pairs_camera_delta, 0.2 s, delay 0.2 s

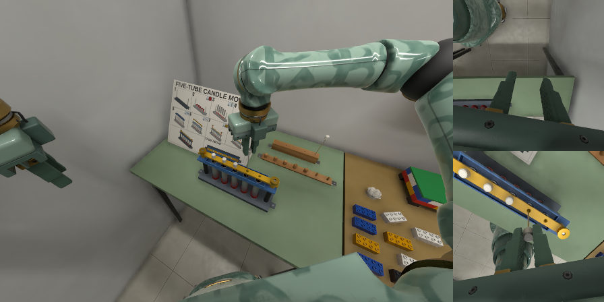R 66 -4 438, 4 67 74, 95 -25 18, 13. L -342 48 309, -1 67 74, -75 -50 44, 35. Base. Camera 1379, 0 -67 -74

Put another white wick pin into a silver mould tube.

R: position x=+1 y=+46 z=+51 rotation rx=+0.2 ry=-0.1 rz=+0.1 grip=-4 | L: position x=+0 y=+0 z=+0 | base forward=+0 left=+0 turn_left=+0.0
